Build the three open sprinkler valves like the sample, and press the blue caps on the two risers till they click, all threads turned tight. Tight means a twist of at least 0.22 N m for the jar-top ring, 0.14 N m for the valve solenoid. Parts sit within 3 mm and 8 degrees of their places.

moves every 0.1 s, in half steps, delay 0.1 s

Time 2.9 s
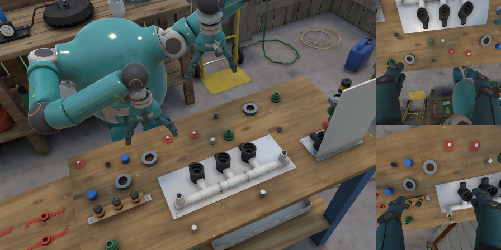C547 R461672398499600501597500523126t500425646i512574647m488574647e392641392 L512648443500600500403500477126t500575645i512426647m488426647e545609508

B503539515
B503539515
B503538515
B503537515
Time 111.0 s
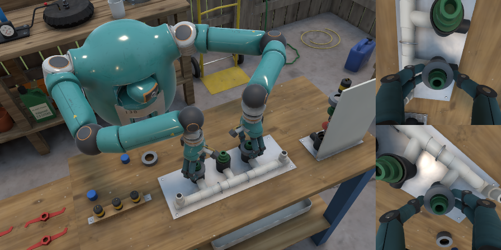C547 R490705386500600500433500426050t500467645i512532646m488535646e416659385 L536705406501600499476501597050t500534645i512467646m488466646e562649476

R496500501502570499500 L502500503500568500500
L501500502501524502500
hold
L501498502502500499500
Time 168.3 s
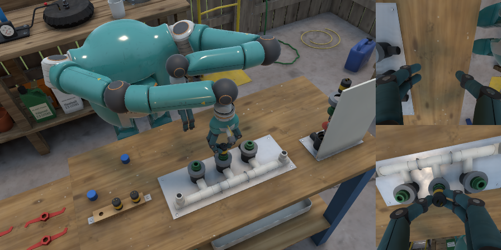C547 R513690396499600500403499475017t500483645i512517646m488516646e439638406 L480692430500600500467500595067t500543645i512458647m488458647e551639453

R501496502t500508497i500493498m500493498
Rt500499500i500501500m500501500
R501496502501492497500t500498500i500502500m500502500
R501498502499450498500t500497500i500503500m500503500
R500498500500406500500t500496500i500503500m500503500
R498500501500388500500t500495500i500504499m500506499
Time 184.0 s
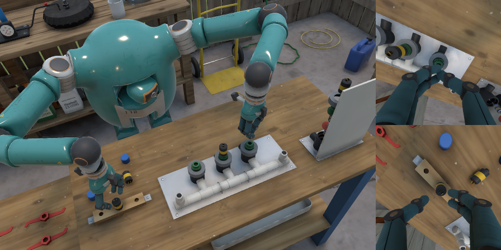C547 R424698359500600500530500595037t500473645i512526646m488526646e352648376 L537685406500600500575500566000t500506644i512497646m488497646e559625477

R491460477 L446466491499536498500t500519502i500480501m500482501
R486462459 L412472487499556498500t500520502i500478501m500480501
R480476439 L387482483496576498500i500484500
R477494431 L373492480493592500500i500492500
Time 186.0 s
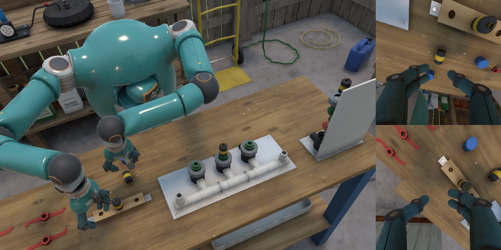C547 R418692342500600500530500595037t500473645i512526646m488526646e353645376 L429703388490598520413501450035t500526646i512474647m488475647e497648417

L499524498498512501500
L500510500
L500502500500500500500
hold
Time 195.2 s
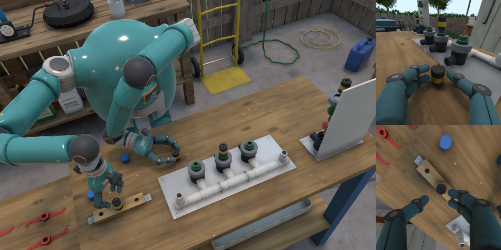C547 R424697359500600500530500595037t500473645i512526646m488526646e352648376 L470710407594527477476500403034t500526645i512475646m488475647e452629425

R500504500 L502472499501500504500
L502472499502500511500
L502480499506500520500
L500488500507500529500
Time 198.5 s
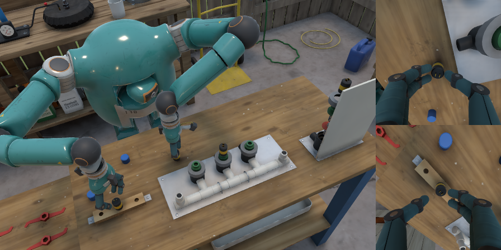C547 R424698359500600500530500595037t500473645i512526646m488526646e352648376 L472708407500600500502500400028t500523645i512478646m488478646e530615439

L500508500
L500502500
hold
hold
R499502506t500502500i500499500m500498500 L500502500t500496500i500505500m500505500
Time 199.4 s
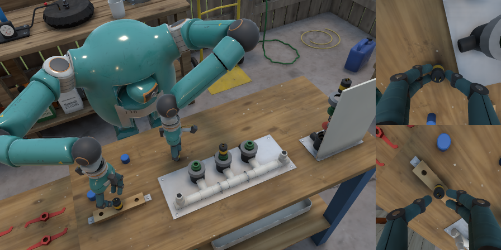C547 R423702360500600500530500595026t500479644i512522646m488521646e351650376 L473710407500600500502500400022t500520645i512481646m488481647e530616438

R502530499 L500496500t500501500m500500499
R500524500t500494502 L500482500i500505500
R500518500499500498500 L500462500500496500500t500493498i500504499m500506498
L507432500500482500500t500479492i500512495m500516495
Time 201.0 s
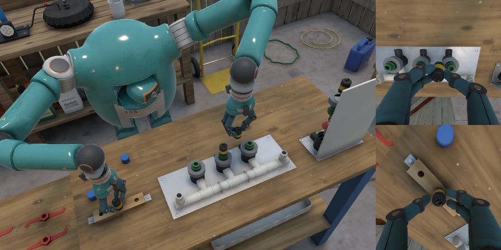C547 R424708360500600500530500595031t500476645i512523646m488523646e351653377 L532681406499600500588500547016t500517644i512486646m488482647e550605476

L538514499501460497500
L516516499499482498500
L504516499
L500510500
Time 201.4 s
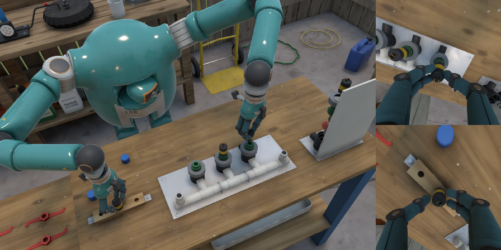C547 R424708360500600500530500595031t500476645i512523646m488523646e351653377 L537685406500600500578500563016t500517644i512486646m488482647e551607476

L500506500t500470484i500522489m500528487
L500502500500500500500
hold
hold
L499500503489500498500
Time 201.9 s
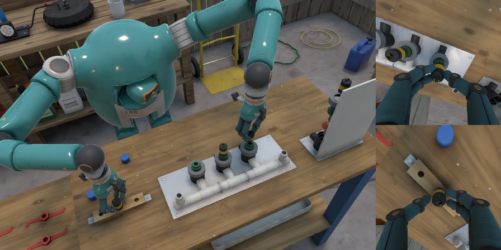C547 R424708360500600500530500595031t500476645i512523646m488523646e351653377 L537686406500600500578500563016t500517644i512486646m488482646e551607476

L499500506478500496500
L501500509473500496500e523520555
L501500509475500495500e522522553
L501502504483500497500
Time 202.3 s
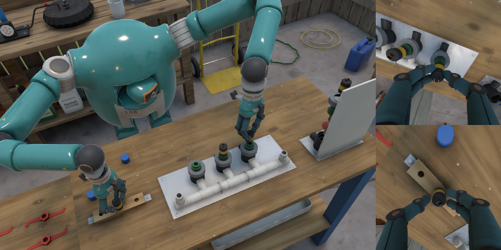C547 R423708360500600500530500595031t500476645i512523646m488523646e351653377 L537686407503599485578507562016t500517644i512486646m488482646e555610487

L499498498m500529486
hold
hold
R500502500t500504500i500497500m500496500 L502502499
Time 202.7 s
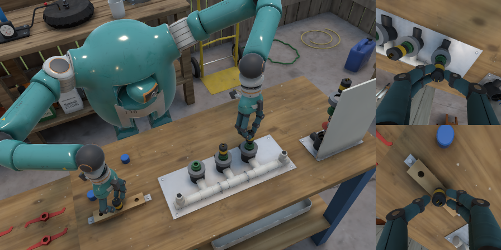C547 R423708360500600500530500595031t500476645i512523646m488523646e351653377 L537686407504598480578510561016t500517644i512486646m488482646e556610488

Rt500505500i500496500m500495500 L503504498
R500502500t500505500 L503504498
R500498500t500505500i500496500m500495500 L502504499
R500484500t500505500i500496500m500495500 L500508500
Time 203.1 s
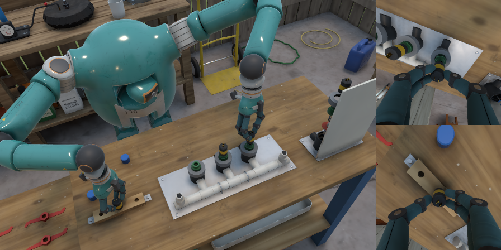C547 R424708360500600500530500595023t500480646i512520646m488520647e351653377 L537687406504598480578510561016t500517644i512486646m488482646e556611488

R501464502500498500500t500499500i500496500m500500499 L500508500
R508430504500490500500t500501499i500501500m500499499 L500508500
R519404506500478500500t500514494i500492497m500490496 L500506500
R540400516500460500500t500527487i500483493m500480493 L501506502
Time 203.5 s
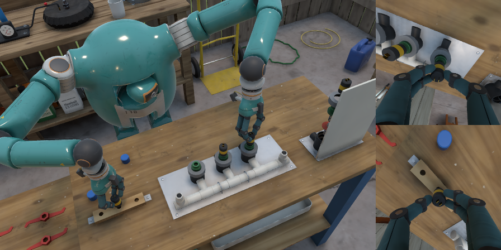C547 R425697361501600500524500597022t500480646i512518647m488519646e353647376 L537688406504598480578510561016t500517644i512486646m488482646e556611487

R564414527499444503500t500533482i500475489m500473489e567454488 L500504500500506500500
R590442536499438503500i500475489e585448490 L503502498500542500500e513528508
R606468542500436500500m500473488e599464493 L508502497498582501500
R614488546500436500500e609488496 L508502494498600501500e517538508
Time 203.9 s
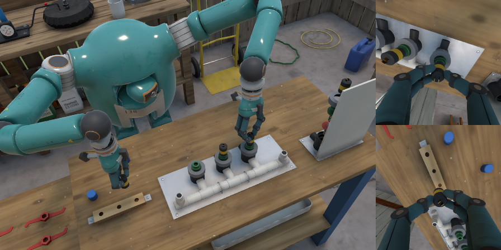C547 R440681367500600500483500599016t500484644i512517646m488518646e371638374 L537689407499598480590509543015t500517644i512486646m488483646e558615489

R615494545500436500500m500474488e614496505 L507502493497604499500e514540495
R618500546500434500500e615498513 L507500493498604501500
R624500547499434498500e618496524 L506500491498606501500
R615504545499436498500e613498532 L503500491497610499500
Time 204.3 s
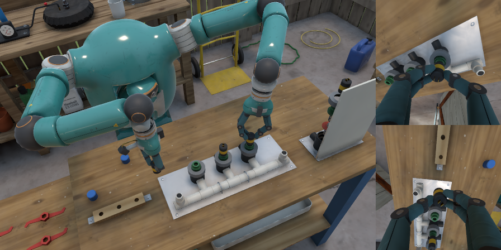C547 R466680378500600500438500579016t500484644i512517646m488518646e397637377 L538689406485598487594510469016t500517644i512486646m488482646e560621486

R606506542500438500500e599500539 L502500489496614501500t500471485m500530485
R582510531499448498500 L500500490496614501500
R552516520499464498500 L499502488497614499500
R526518509499482498500 L498502489497614499500
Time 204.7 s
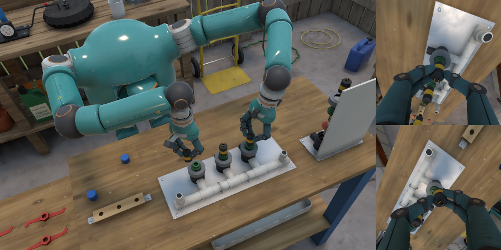C547 R487682386500600500412500547016t500484644i512517646m488518646e414637384 L538689406480598502540510409016t500517644i512486646m488482646e558623477

R511516502500494500500 L496502491498616501500
R502514499500498500500 L494502492498616501500
R499508498 L493502493497614499500e486502461
R499504498 L492502496497614499500e487498470
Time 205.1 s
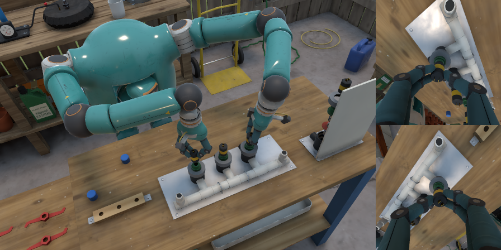C547 R489685387500600500409500541016t500484644i512517646m488518646e415639384 L538689405488598517458511410015t500517644i512486646m488482646e556625467

L492502496497616499500e490500478
Rt500529484 L492504498498616501500e494498487
L493504500498616501500
L494504502498614501500
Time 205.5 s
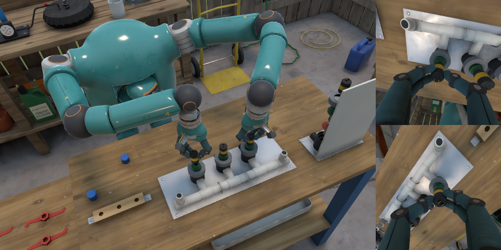C547 R489685387500600500409500542016t500484644i512517646m488518646e415640384 L537689405505598520404510472015t500517645i512486646m488483646e554624464

L495504503498616501500
L496504505497616499500e508500519
L497504507497614499500
L499504506498616501500
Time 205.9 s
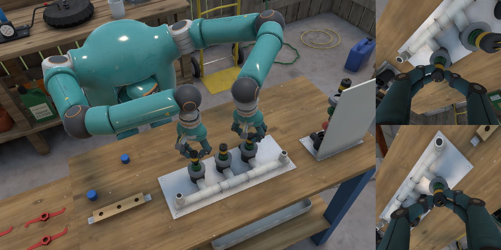C547 R489685386500600499409500542016t500484644i512517646m488518646e415639384 L536689405519598510416511554015t500517645i512486646m488483646e556624468

L500504507500614500500e515500540
L503504508500614500500
L504504507498614501500
L505502504498588501500
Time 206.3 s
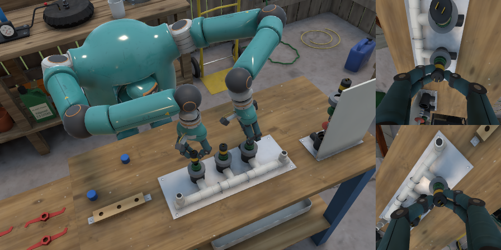C547 R489685386500600500409500542016t500484644i512517646m488518646e415639384 L536689406519598493486510599015t500517645i512486646m488483646e559625478

L504502502500542500500
hold
hold
R500504500 L503500501500500500500t500477490i500516493m500524489
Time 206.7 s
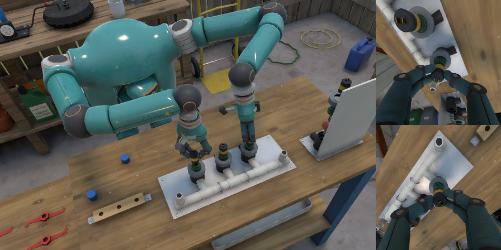C547 R489685386500600500409500542016t500484644i512517646m488518646e415639384 L536689406516598488516510598015t500517645i512486646m488483646e560626480

R503510501 L503498498t500492497i500506498m500509497
R503514501 Lt500501500i500499500m500499500
R500512500 L503498498500490500500t500502500i500498500m500498500e497492499
R500510500 L503498498503452505500t500503500i500497500m500497500e492490481
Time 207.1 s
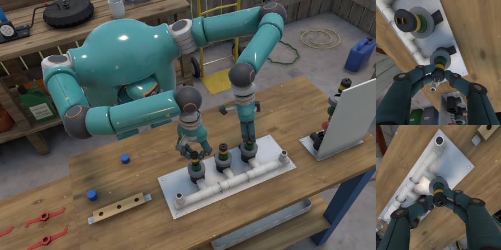C547 R489687387500600500409500542016t500484644i512517646m488518646e415640384 L536689406516598488515510598019t500519645i512485646m488481647e560625480

R500508500 L502498496505408511500t500503500i500496500m500496500
R502506499 L502498496505388514500t500505500i500492500m500496500
R500504500500508500500i500475488 L501500497502386513500i500491500
R498502501502546499500 L499500498499386513500t500502500i500494500e497498488
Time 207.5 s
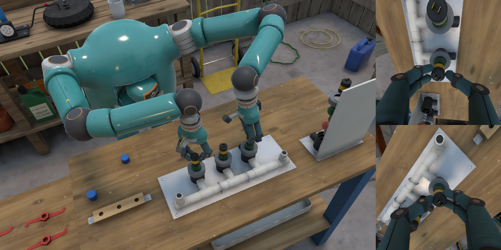C547 R489689386500600500409500542016t500483645i512516646m488517646e415641384 L537689406512599500451506587028t500523645i512480646m488477647e558625474

R498502501502588499500 L499500498497386514500i500498500
R498502501500608500500 L501500497493386512500
R498502501500612500500e498498497 L502502499494386509500
R498502501502612499500e498494497 L502498499496386505500e501492512
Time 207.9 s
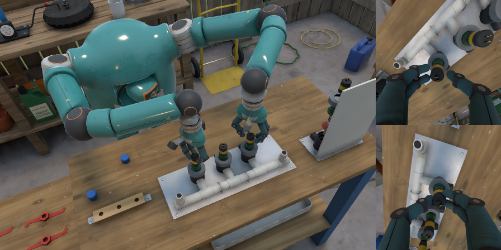C547 R489689386500600500452500588016t500483645i512516645m488517646e415641384 L536689405502600502402501520032t500525645i512476646m488476647e559625476

R498502501502612499500 L502498499498386501500
R498502501500612500500 L502498499500386500500
R498502501500612500500 L500504500503386501500
R498502501500612500500e499496498 L502502499503386501500e496490498
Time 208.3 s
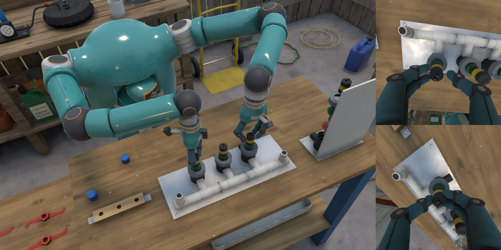C547 R488689386500600500534500594016t500483645i512516645m488517646e415641384 L537689405500600500421500439032t500525645i512476646m488476647e559624476

R500502500500612500500 L502500499502386499500
R500502500500612500500 L502498499502386499500
R500502500500612500500 L502500499503386501500
R500502500500612500500e497496499 L502500499503386501500e497490499
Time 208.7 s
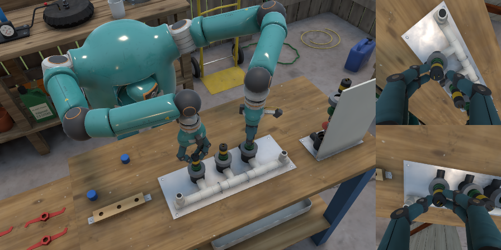C547 R488689387500600500592500538016t500483645i512516645m488517646e414641384 L537689405500600500494500400032t500525645i512476646m488476647e558622476

R500502500500612500500 L503500501502386499500
R500502500502612499500 L501500502502386499500
R500502500502612499500e497494499 L501502502501386502500
R500502500500612500500 L500502500501384502500
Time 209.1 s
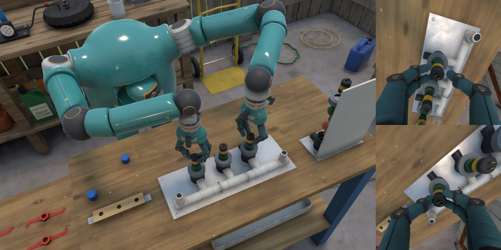C547 R488689387501600500590500457016t500483645i512516645m488517646e414640383 L537689405500600500572500430032t500525645i512476646m488476647e558621476

R500502500500612500500 L501500502503384501500
R499502498502612499500 L500500500503386501500e496488501
R499502498503612501500 L500500500502386499500
R499502498501612502500 L498500501502386499500
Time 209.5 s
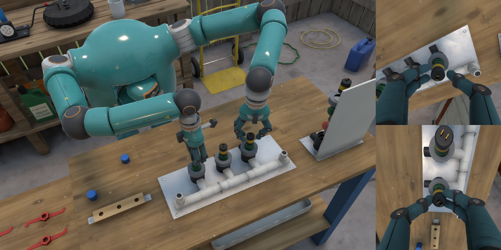C547 R489689387501600500529500404016t500483645i512516645m488517646e414639384 L538689405500600500600500509032t500525645i512476646m488476647e557619477

R499502498500612500500e500494500 L498500501503394501500
R499502498500612500500 L498500501501434502500
R499502498502612499500 L498500501500476500500
R499502498502612499500e500496500
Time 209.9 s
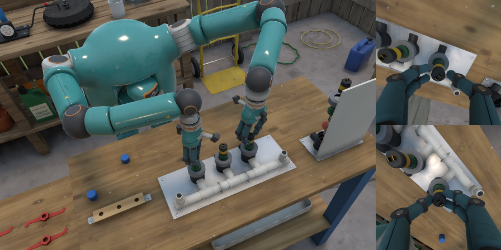C547 R489689387500600499448500415016t500483645i512516645m488517646e415639384 L537689406500600500576500565032t500525645i512476646m488476647e557618477

R497502499502604499500
R497502499502566499500
R497502499501524502500
hold
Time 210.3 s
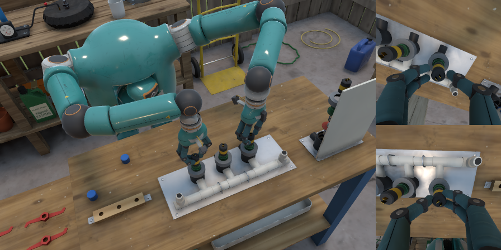C547 R489689387501600500409501459016t500483645i512516645m488516646e415638384 L537689406500600500576500565032t500525645i512476646m488476647e557618477

R498502501500500500500
hold
hold
R497500499t500524489i500482493m500481493 Lt500496500i500504500m500505500
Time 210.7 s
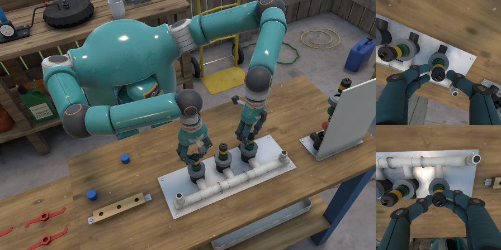C547 R489689387500600500408500460016t500483645i512516645m488516646e415638384 L537689406500600500576500565032t500525645i512476646m488476647e557618477

R497498499t500508497i500494498m500493498 L500502500
Rt500499500i500501500m500501500 Lt500496500i500504500m500505500
R498498501500490500500t500498500i500502500m500502500 L499502498500508500500t500496500i500504500m500505500
R498498501500450500500t500498500i500503500m500504500 L499500498500546500500t500501500i500504500m500505500
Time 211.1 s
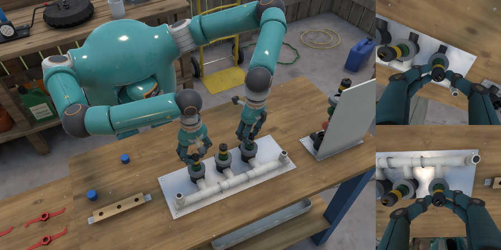C547 R489689387500600500409500458020t500480646i512517646m488518646e415638384 L537690406500600500578500563023t500521645i512480646m488481647e557618477

R498498501500408500500t500497500i500504500m500504500 L501500497500588500500t500501500i500504500m500505500e499502496
R498500501500388500500t500496499i500505500m500505500e497500499 L501500497497608499500i500504500m500506500
R498500501500382500500 L500500500497612499500i500501500m500500499
R498498501500382500500t500498500 L501500502498614501500t500487496i500508497m500508496
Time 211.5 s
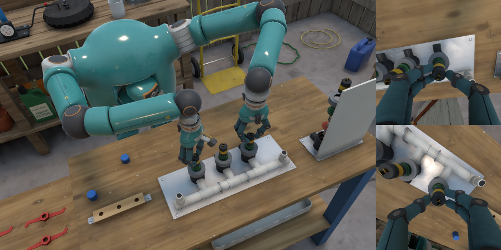C547 R489689387500600500464500407029t500476645i512522646m488522646e414638384 L537689405500600500600500495021t500523646i512483647m488486647e557619477

R498502501498382501500 L502502499500614500500t500475490i500518493m500517492
R500500500498382501500i500501501e497500499 L502502499497612499500t500468483i500525488m500524488
R500500500498382501500 L502500499497614499500i500526488m500524488e501502502
R499500498500382500500 L502500499497614499500i500527487m500525488
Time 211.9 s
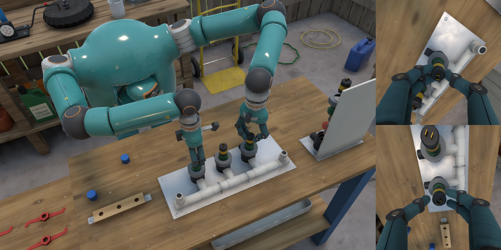C547 R488689387500600500549500413031t500476645i512524647m488523646e414639384 L537690405500600500562500422016t500518644i512483646m488487646e558621476

R499500498500382500500 L501500497497612499500
R501500497500382500500 L501500497497612499500
R502500499498382501500e500498500 L501500497497614499500e500502500
R502502499498382501500 L501500497497614499500
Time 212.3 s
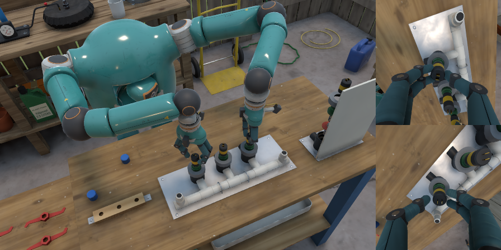C547 R488689387500600500599500483031t500476645i512524647m488524646e414640384 L537690405500600501482501402016t500518644i512483646m488487646e558622476

R501500497500382500500 L501500497496612501500
R501500497500384500500 L502500496496612501500
R502502499498384501500e501498502 L501500494496614501500e501502502
R502502499498382501500 L499500496496612501500
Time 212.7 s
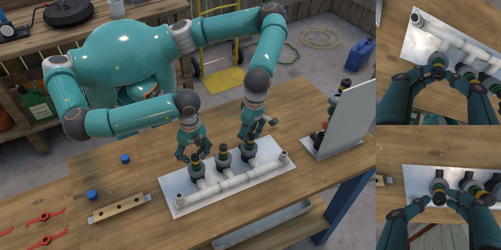C547 R488689387500600500576500565031t500476645i512524647m488524646e414641384 L537690406500600501415501448016t500518644i512483646m488487646e558624476

R503500498500382500500 L499500496496612501500
R502502499500382500500 L498500494497614502500
R501500497498382501500e501496502 L498500494497614502500e500504500
R502500499498382501500 L497500495497614502500
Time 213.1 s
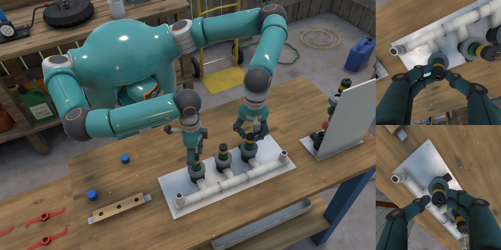C547 R489689386500600500498500600031t500476645i512524647m488524646e415641384 L537690406501600501404500529016t500518644i512483646m488488645e559625477

R502500499500382500500 L497500495497614502500
R500502500500382500500 L495500496498614501500
R499500498498382501500e500498500 L495500496498614501500e500502500
R500500500498382501500 L495498496498614501500
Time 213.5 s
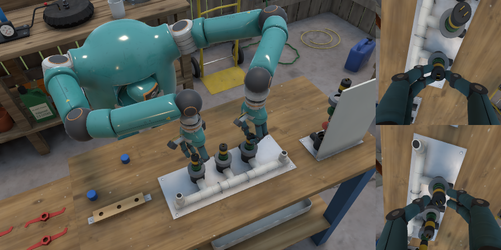C547 R489689387500600500421500562031t500476645i512524647m488524646e415641384 L538690406501600500458500591016t500518644i512483646m488488645e559626477

R500498500500390500500 L494498499499606503500
R498500501500432500500 L494498499499568503500m500523489
R497500499500476500500
hold
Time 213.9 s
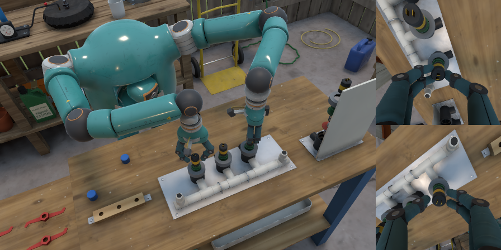C547 R489689387500600500401500514031t500476645i512524647m488524646e415642384 L538690406500600500508500600016t500518644i512483646m488488645e560627477

hold
R500502500t500504500i500495500m500497501 Lt500477489i500521491m500518492
Rt500505500i500494500m500496501 L493496500t500492497i500507498m500506498
Rt500505500m500496500 Lt500501500i500499500m500499500
R498500501499508498500t500505500i500494500m500494500 L493496500501492502500t500502500i500498500m500498500
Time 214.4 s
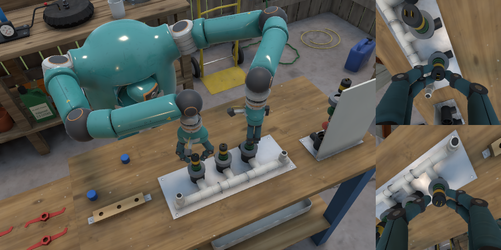C547 R489689386500600500401500514024t500479645i512520647m488521647e415642384 L538690406500600500508500600017t500519645i512483646m488487646e560627477

R498500501499548498500t500502500i500494500m500494500e497494499 L493498500501452502500t500503500i500497500m500497500
R497500499502592499500t500499500i500499500 L493498500503408501500t500503500i500496500m500497500
R499500498502612499500t500507498i500495498m500496498 L494498499503388501500t500503500i500497500m500497500e498490497
R499502498502616499500t500520491i500486494m500487494 L496500498502384499500t500501500m500499499
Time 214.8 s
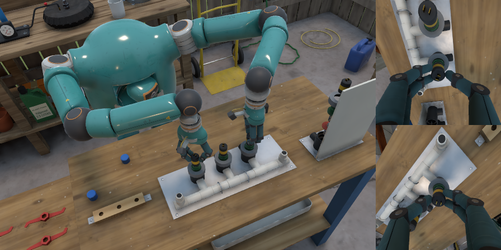C547 R489689386501600500418500557021t500479646i512517647m488517647e415641384 L537690406500600501463499593025t500523645i512479646m488482646e559626477

R500500500500618500500t500531484i500478490m500479490 L499500498502382499500t500499500
R500500500501618502500t500524488i500483492m500482492e503496501 L500502500500382500500
R500498500502618499500t500523489i500483493 L500500500500384500500m500502499e498490501
R500498500502618499500m500482493 L500500500503384501500
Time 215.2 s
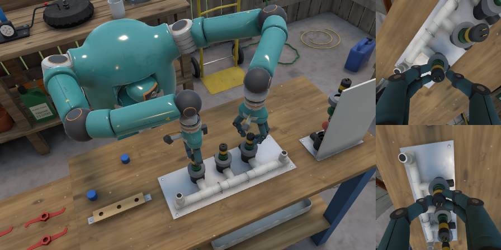C547 R489690386500600500491500600016t500483645i512515646m488517646e415641384 L537690405500600500405500531026t500523645i512478646m488480646e559625476

R500498500500618500500 L498498497503384501500m500503499
R500498500500618500500t500525487i500480491m500479491 L499504498503384501500
R500498500500618500500t500528485i500478490m500477490e499502498 L501500497500384500500e496490501
R500498500502618499500t500531483i500476489m500475488 L501498497500384500500m500504499
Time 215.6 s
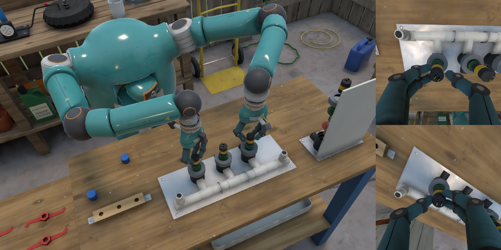C547 R488690387500600500571500570016t500483645i512515646m488517646e415641384 L537690405500600501415500447026t500522645i512478646m488480646e558624476

R500498500502618499500e498494497 L500498500503382501500
R500498500500618500500 L502500499503382501500m500505499
R500498500500618500500t500528485i500478490m500477489 L502500499502384499500e496490501
R500498500500618500500t500530483i500476488m500474488 L502498499502384499500
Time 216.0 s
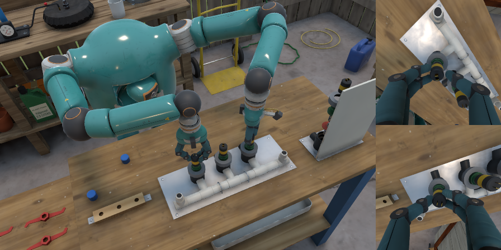C547 R488690387500600500599500490016t500483645i512515646m488517646e414641384 L537690405500600500486500401025t500522645i512478646m488482646e558622476

R499498498500618500500 L502500499502384499500
R499498498500618500500e500494500 L502502499503384501500
R499498498500618500500 L501500502501382502500e497490502
R499498498502618499500 L501500502502382499500
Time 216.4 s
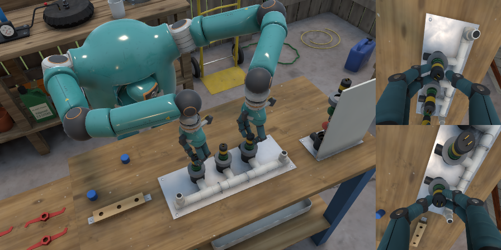C547 R489690387500600500555500417016t500483645i512515646m488517646e414640384 L537690405500600500567500426025t500522645i512478646m488482645e558621476

R499498498502618499500 L501500502502384499500
R499498498500618500500e500494500 L500502500503384501500
R499498498501618502500 L498500501501384502500e497490502
R497498499500618500500 L498498501502382499500m500502500
